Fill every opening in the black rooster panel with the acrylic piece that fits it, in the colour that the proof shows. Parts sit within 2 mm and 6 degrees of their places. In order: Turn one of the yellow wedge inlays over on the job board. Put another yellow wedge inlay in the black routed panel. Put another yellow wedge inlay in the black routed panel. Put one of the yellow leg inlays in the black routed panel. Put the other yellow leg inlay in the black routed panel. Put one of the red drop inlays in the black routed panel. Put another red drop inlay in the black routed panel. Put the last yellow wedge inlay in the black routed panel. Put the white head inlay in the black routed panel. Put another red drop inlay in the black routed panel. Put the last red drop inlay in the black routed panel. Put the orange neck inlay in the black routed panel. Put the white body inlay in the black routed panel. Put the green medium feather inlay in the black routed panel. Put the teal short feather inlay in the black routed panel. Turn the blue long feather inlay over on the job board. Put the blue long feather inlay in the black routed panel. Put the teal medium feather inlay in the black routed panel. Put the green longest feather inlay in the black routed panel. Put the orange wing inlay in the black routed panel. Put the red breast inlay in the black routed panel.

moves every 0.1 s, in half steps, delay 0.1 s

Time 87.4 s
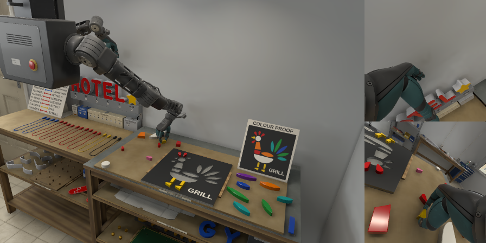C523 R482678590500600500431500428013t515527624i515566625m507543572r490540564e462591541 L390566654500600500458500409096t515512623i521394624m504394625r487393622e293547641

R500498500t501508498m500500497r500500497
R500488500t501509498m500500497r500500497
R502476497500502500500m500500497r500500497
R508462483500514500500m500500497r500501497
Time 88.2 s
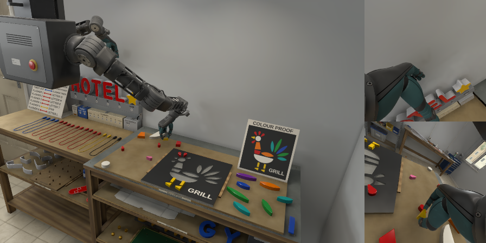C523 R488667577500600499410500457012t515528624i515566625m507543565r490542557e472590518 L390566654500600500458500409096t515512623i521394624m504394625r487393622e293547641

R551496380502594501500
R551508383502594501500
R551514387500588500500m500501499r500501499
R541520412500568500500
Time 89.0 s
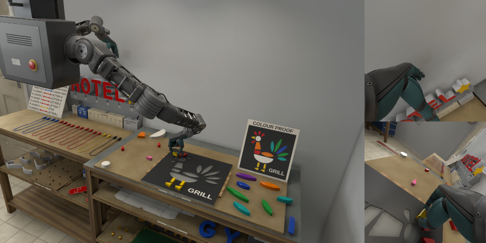C523 R502671545500600500409500541013t515528624i515566625m507545563r490543555e473582482 L390566654500600500458500409096t515512623i521394624m504394625r487393622e293547641

R499510502
hold
hold
R500500500
hold
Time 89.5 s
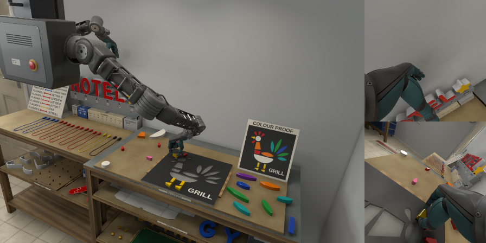C523 R501673545500600500409500541013t515528624i515566625m507545563r490543555e472583483 L390566654500600500458500409096t515512623i521394624m504394625r487393622e293547641

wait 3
R500502500
R502504501502500501500
R500508500
R500510500
R498510499
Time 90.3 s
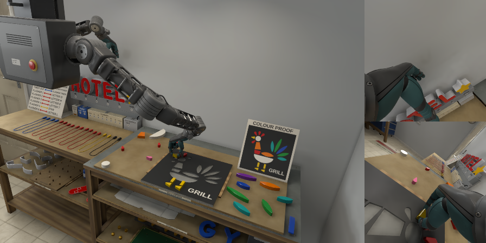C523 R502674545499600500409499541013t515528624i515566625m507545563r490543555e472584484 L390566654500600500458500409096t515512623i521394624m504394625r487393622e293547641

R499508502
hold
hold
hold
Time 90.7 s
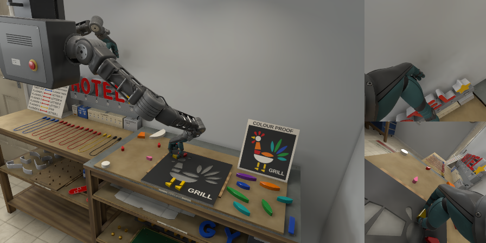C523 R501676545499600500409499541013t515528624i515566625m507545563r490543555e471585485 L390566654500600500458500409096t515512623i521394624m504394625r487393622e293547641

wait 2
R500502500t500504499i501496499
R500502500500502500500t500499500i500499500
R500502500t500498500i500502500
R501500498500500500500t500496500i500504500
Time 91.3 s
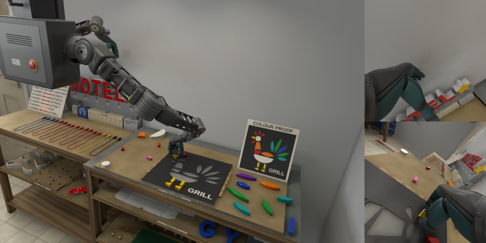C523 R501676545499600500409499542015t515526624i515567625m507545563r490543555e471585485 L390566654500600500458500409096t515512623i521394624m504394625r487393622e293547641

R501498498500498500500t500490500i500511500m500499503r500499503
R500494500t500488500i500512500m500499506r500499505
R500488500m500498507r500499505
R498482499m500499507r500499506
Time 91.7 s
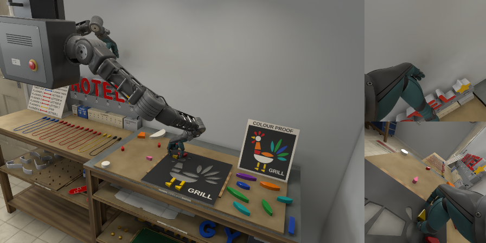C523 R502675545499600500409499541032t515515624i515580625m507544569r490542560e472584484 L390566654500600500458500409096t515512623i521394624m504394625r487393622e293547641

R490476497500498500500r500499505
R473472492500492500500m500501503r500499504
R439474480500482500500r500499502
R405482469500474500500
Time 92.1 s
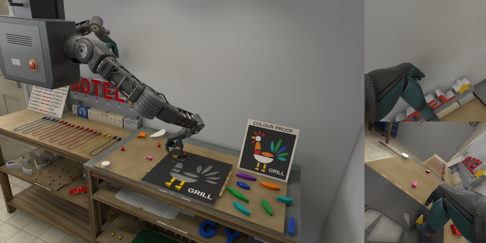C523 R496669544500600500406500535034t515513624i515580625m507544574r490541565e472579478 L390566654500600500458500409096t515512623i521394624m504394625r487393622e293547641

R375490458500466500500e500446442
R362496455500462500500e500448452
R358500454500460500500e498456463
R357502456500462500500e498466473
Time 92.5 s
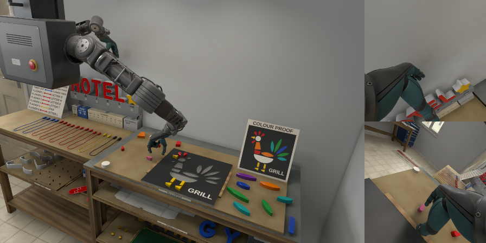C523 R468668535500600500401500510034t515513624i515580625m507544574r490540566e472569468 L390566654500600500458500409096t515512623i521394624m504394625r487393622e293547641

R357500456499460502500
R357500456500460503500
R357500456500460503500
R355502455499462502500
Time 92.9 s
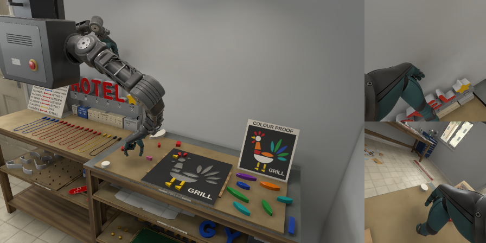C523 R439668526500600500402500482034t515513624i515580625m507544574r490540566e471566465 L390566654500600500458500409096t515512623i521394624m504394625r487393622e293547641

R364504459500464500500
R380508464500466500500
R417510476499476502500
R453512489499488502500
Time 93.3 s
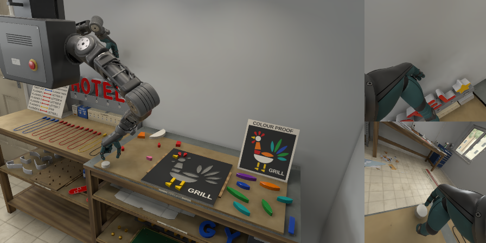C523 R415669519500600500408500461034t515513624i515581625m507544574r490540566e466575464 L390566654500600500458500409096t515512623i521394624m504394625r487393622e293547641

R484512495500496500500
R495512496500498500500
R500508497
R500506500
